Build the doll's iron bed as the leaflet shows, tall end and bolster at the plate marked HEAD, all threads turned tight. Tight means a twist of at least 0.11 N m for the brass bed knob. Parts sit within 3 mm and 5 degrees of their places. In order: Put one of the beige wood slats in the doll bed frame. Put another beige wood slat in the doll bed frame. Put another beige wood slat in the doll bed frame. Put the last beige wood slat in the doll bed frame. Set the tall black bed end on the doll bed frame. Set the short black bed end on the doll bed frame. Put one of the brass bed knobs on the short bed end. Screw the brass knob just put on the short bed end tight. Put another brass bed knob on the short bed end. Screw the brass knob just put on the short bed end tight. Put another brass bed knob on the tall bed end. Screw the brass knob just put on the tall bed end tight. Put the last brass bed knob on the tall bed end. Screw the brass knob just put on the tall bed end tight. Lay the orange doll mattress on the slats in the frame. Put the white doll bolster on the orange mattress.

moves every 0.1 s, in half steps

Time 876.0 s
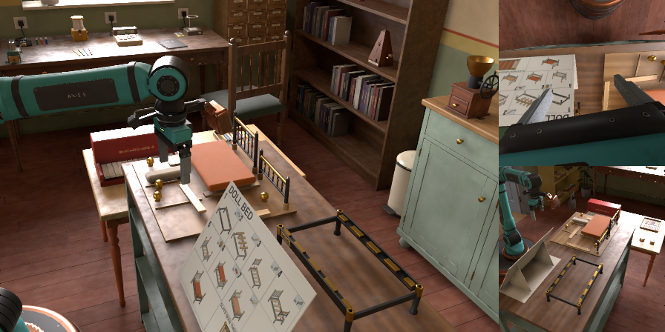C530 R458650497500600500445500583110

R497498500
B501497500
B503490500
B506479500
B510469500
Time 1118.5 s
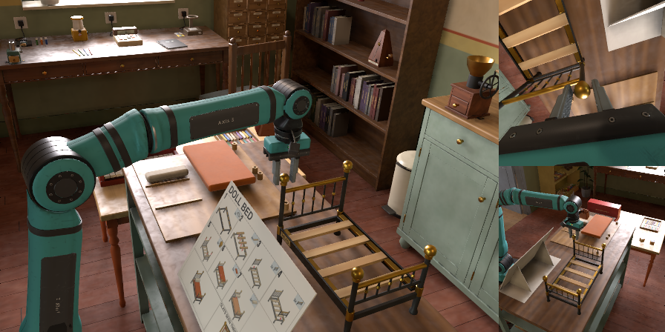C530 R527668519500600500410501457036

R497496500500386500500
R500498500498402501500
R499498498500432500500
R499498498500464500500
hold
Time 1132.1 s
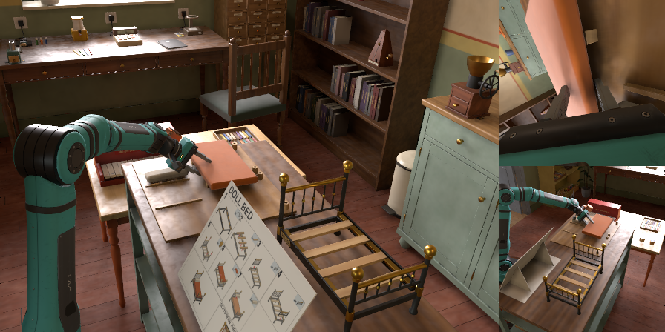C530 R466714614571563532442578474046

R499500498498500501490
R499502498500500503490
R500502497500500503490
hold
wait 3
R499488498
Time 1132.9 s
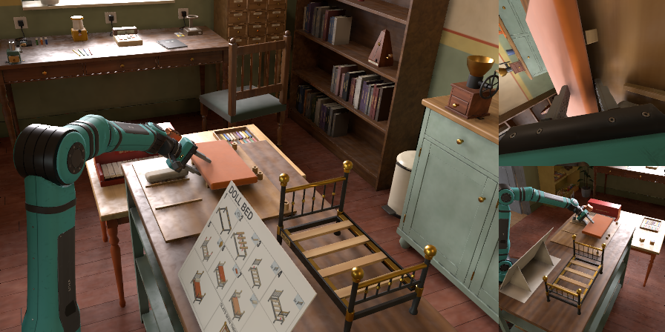C530 R466714615571563532443578475046

R497472497
R497444497
R499418496500500503490
R500398497500500503490
R499394496498500501490
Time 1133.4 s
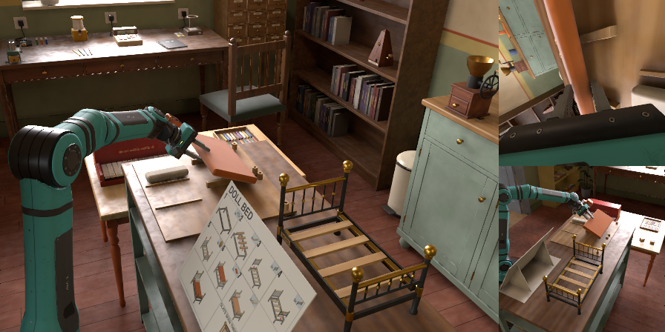C530 R466699614570564531441577474031

R497404497500500500490
R499412496500500500490
R505408488500500500490
R513398476500500500490
R525394455501500502490
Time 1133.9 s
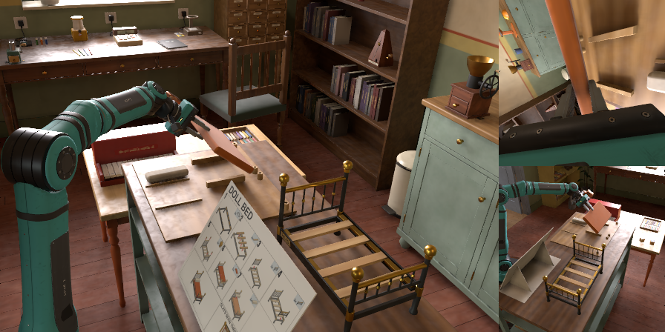C530 R467677612570565531441576474026

R536396441501500502490
R546404424
R551416415
R555428407500500500500
R556436403
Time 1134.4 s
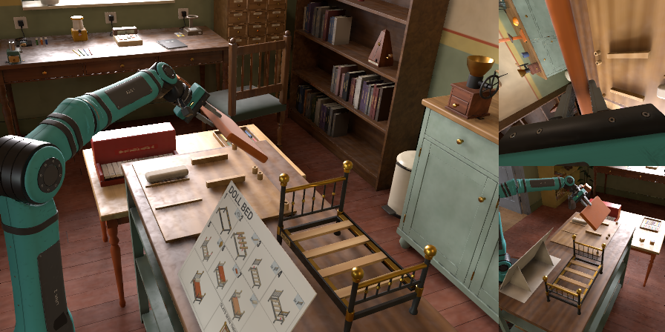C530 R479658594569566531440575473026

R560442400498500501500
R561444399
R561448399498502501500
R561450396500502503500
R561454396
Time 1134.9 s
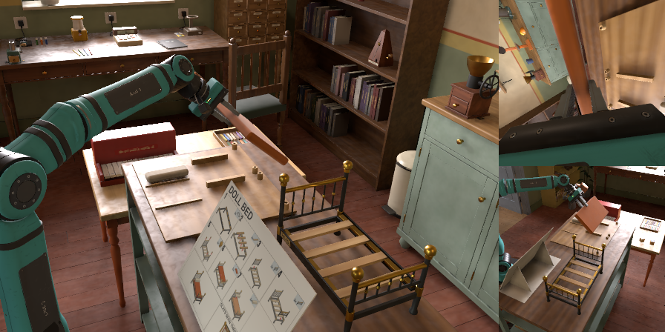C530 R493647572567568531438574473026

R563456395498500501500
R562458393498500501500
R564460393
R564462393498502501500
R564466393498502501500
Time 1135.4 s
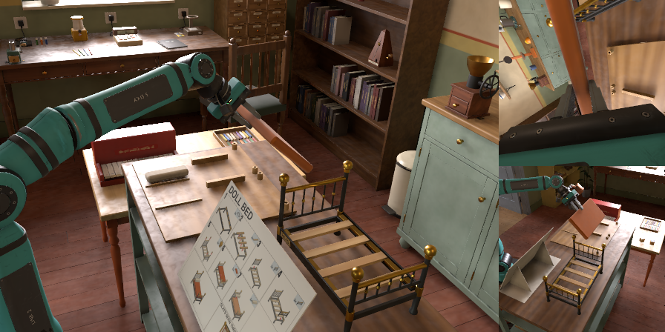C530 R508639548566569530437572471026

R563468392
R563470392498500501500
R563472392498500501500
R566476392
R566480392498502501500
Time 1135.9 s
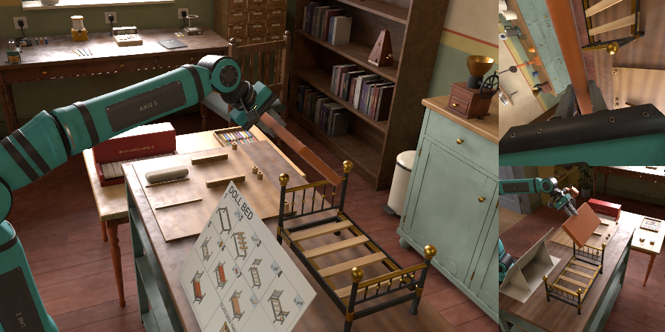C530 R523633524564571530436571470025

R564484393498502501500
R558488401498502501500
R551490415498502501500
R546490422498500501500
R546494422498500501500
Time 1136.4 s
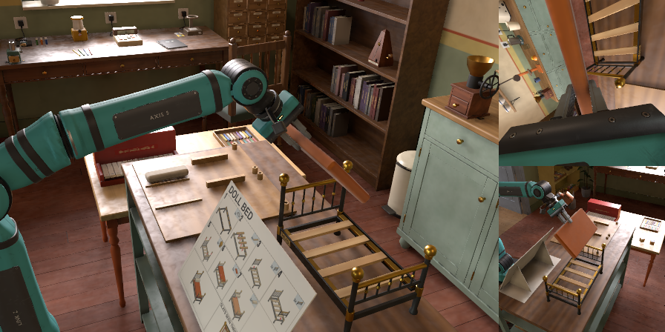C530 R536631503562573529434569470025

R554496412498500501500
R562498403498502501500
R565504403498502501500
R563512413498502501500
R546518440
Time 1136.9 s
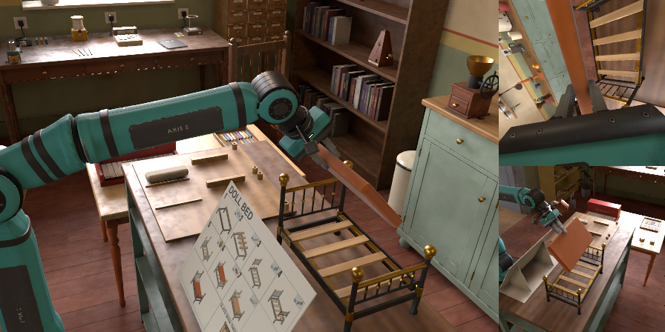C530 R551633483561574528433567469025

R530518467
R514512488
hold
hold
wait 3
R496498501
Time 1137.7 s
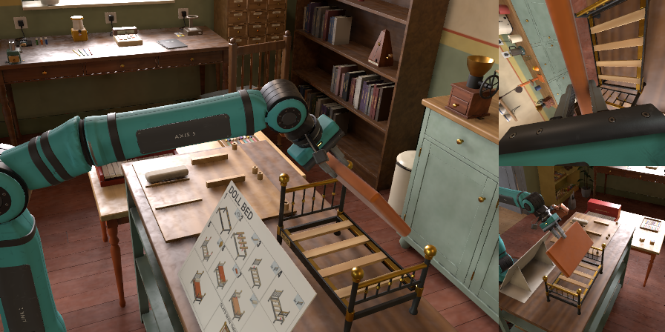C530 R554635481561574528433567469025

R494498502
hold
hold
hold
R503506503
R507518505501498502500
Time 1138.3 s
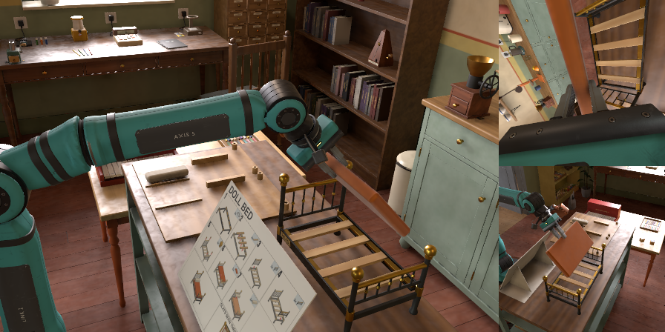C530 R554635481561574528433567469025

R516542510
R522562513
R530580517500500500500
R534586518
R537592519
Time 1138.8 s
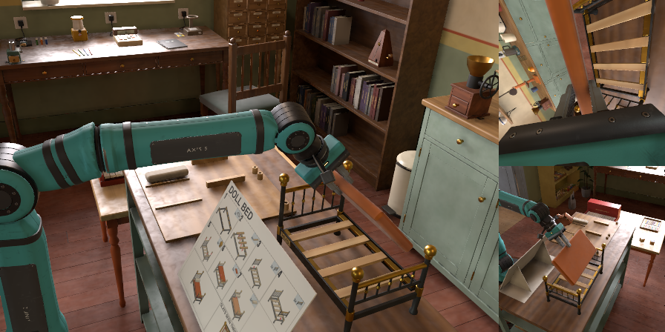C530 R560650484560575528432567469025

R535592517500500500500
R531584515
R529574512
R522556510
R516540507
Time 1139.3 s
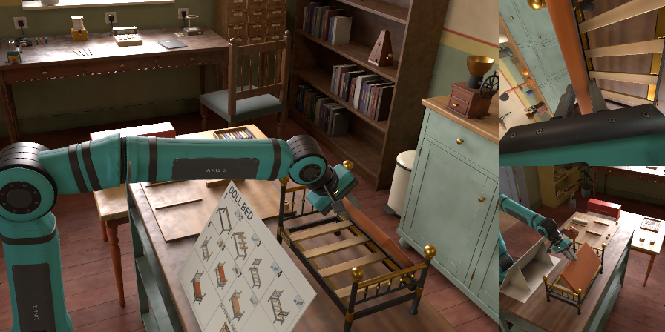C530 R568670488560575528432566469025

R510528505
R507522505
R503510503
R498502501500500500510
R497498500500500500504
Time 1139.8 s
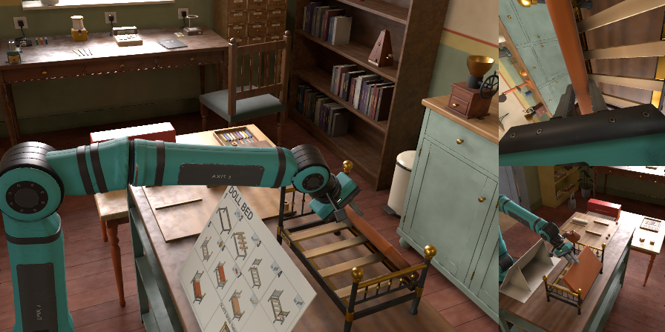C530 R570675489560575528432566469026

hold
hold
R497498500
R492506496498500501500
R484518493498500504512
R475536489497500505500
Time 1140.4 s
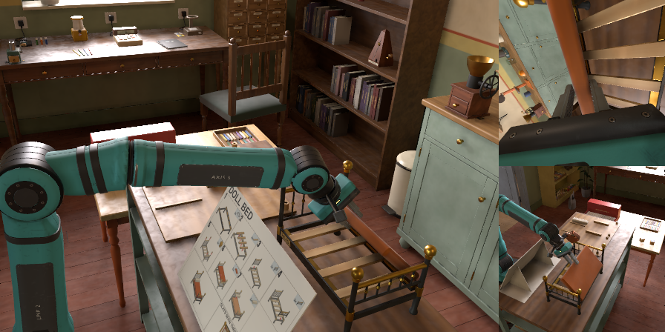C530 R569676488559576528431565468037

R470550489498500507524
R473560489498500507500
R478564492498500507520
R488560495497500505500
R493556498497500505514
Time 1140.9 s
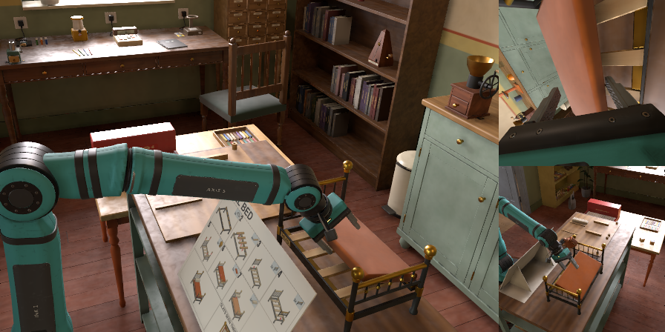C530 R564690486555579526428561467082

R497546500497500505500
R501536502498500504508
R503524503500500503500
R501516502500500503504
R501508502
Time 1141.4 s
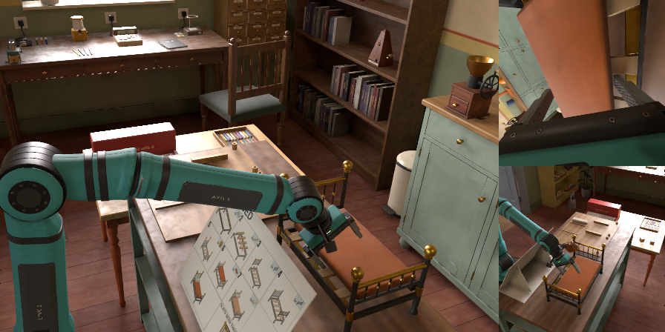C530 R564698486552582525426558466109

hold
R497498500
hold
hold
R492488496
R482476491
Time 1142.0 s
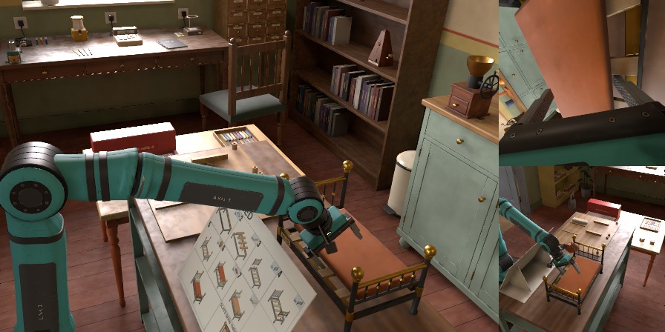C530 R563698486552582525426558466109

R473462484
R467452476500502500500
R466444466505512503500
R472442461511522509500
R498456476519534516500
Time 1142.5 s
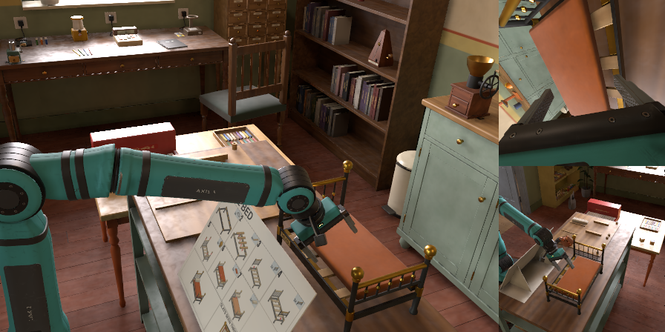C530 R557687479551582524421556475109

R524476501522542520500
R544498521522544520500
R550504531521546519500
R556508539522550520500
R563510544525556523500
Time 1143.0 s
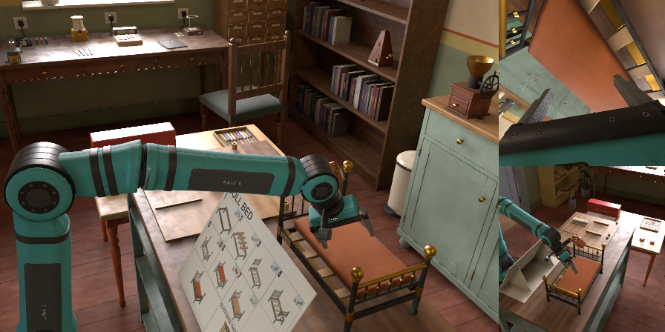C530 R566687484546586521411545512109

R570512548525560523500
R571512547525562523500
R570512548524562522500
R568512547524560522500
R560510543520554517500
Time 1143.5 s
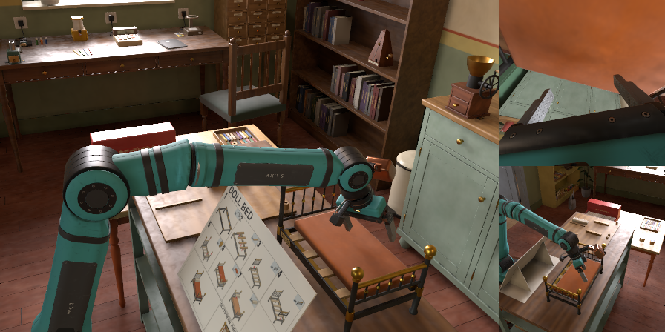C530 R583690495538591518423521560109

R554508536516548516500
R550512534514548514500
R548520535516550516500
R539536530513544512500
R521546519509534511500
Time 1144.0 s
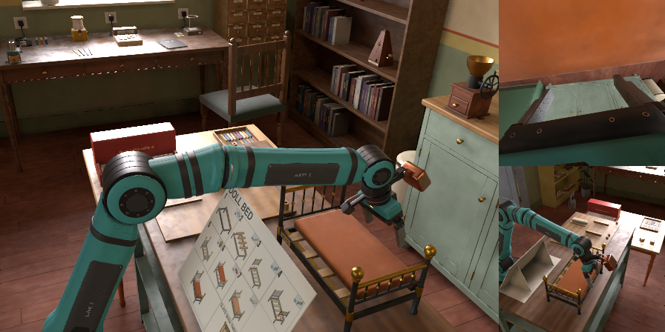C530 R596696503532593515453502588109

R500542506
R486530496501508502500
R477514491
R475504489
R475500489
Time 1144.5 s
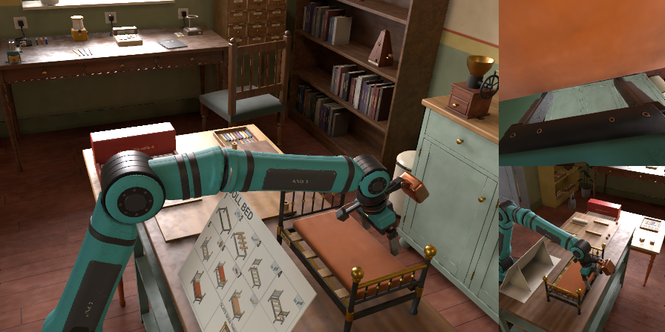C530 R593702502532594514458500591109

R477498491
hold
hold
hold
R500486500
R504472502
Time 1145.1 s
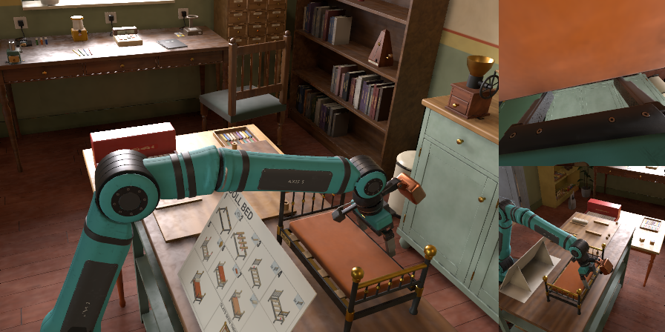C530 R590702501531594514458500591109

R505450503
R506434508
R502410514
R494394524503500500460
R474388535503500500460
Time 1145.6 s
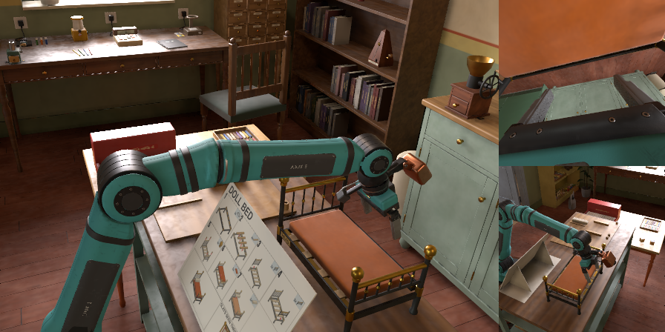C530 R592688503531594514458500591109

R452396546504500502460
R428416558504498502472
R411438568504498502500
R399460570504500502500
R393478572504500505500
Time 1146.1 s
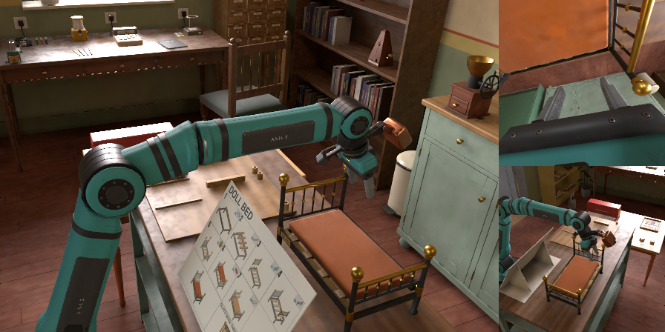C530 R578669515530594517458497591064

R390490572504500505500
R389494570505498503500
R389498570505498503500
R388498569507500505500
R389502570
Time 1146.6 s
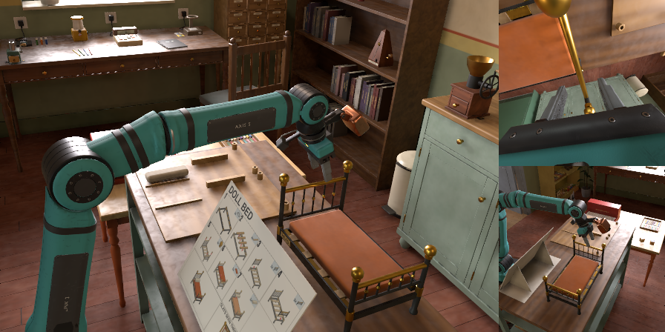C530 R551667532527594521458492590056

R389504570505500503500
R389506570505498503500
R389508570507498505500
R391512569505498506500
R391514569505498506500
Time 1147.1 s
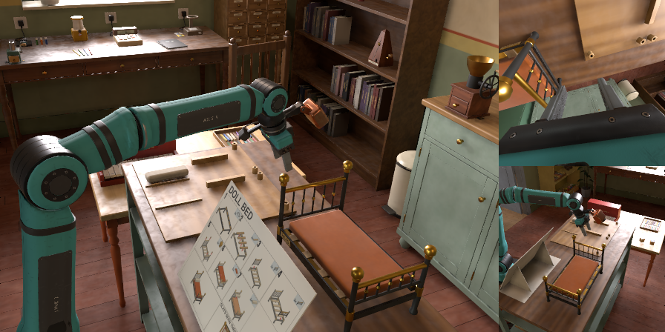C530 R528669547525594524458488590056

R391516569505500503500
R391518569505500503500
R391520566505500503500
R394522566507498505500
R394526566
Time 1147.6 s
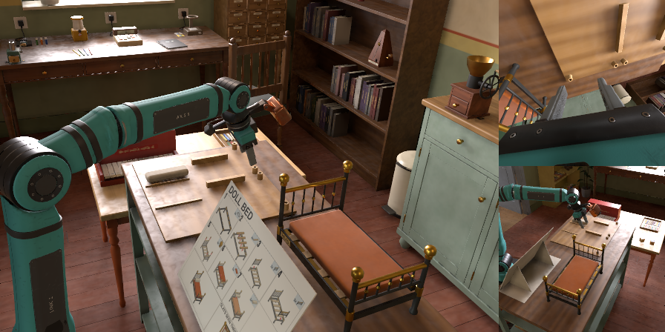C530 R501675564522593528458484589056

R394528566507498505500
R392530565
R394532566507500505500
R394534566
R396536566505498506500
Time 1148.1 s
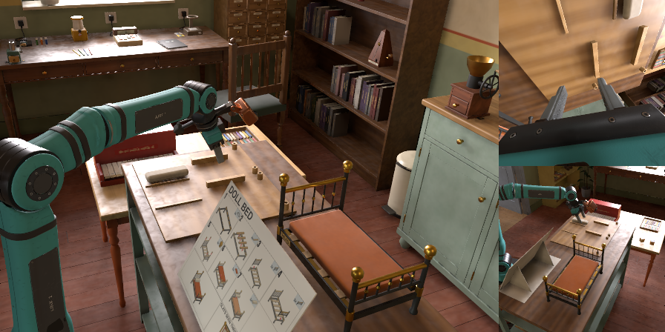C530 R479681578520593531458480588056

R395536565504498505500
R396536566507498505500
R396538566
R401542565505500503500
R405548567504500505500
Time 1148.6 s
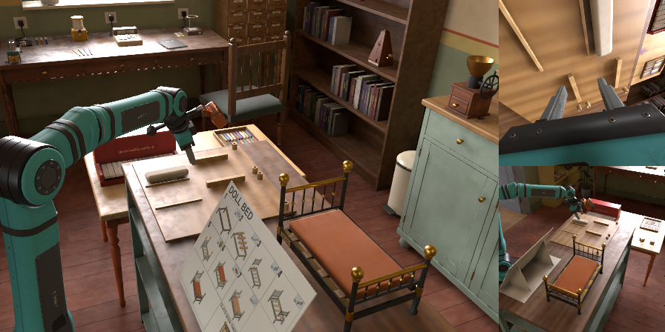C530 R453691595518592534458476587056

R411556568505498506500
R425566563
R444568558505498503500
R470558541
R487542524
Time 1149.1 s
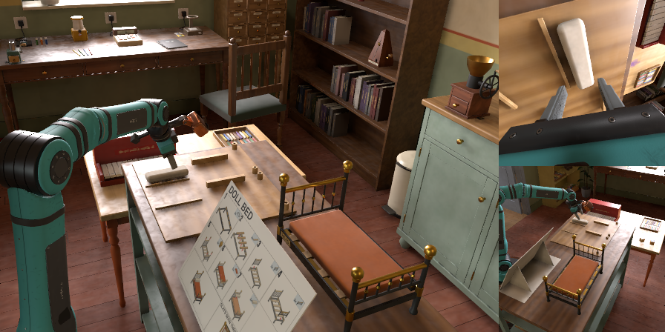C530 R437706609515592537458472586056

R496520508
hold
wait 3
R500498497
R502498496
hold
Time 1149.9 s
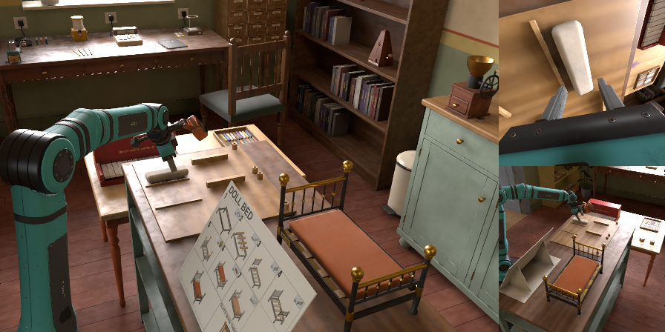C530 R437709610515592537458472586056

R502496496
hold
hold
hold
R503508503
R505520509
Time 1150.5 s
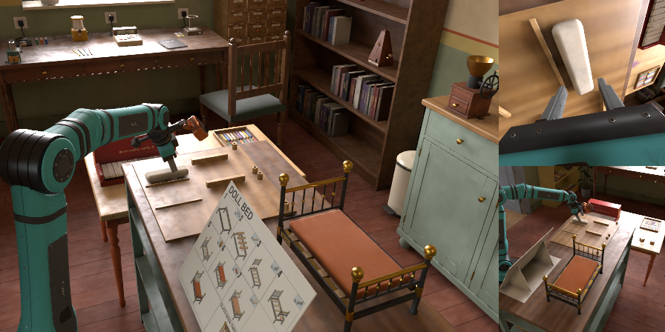C530 R437710610515592537458472586056

R508534512
R509538514
R508536512
R506528510
R502514506
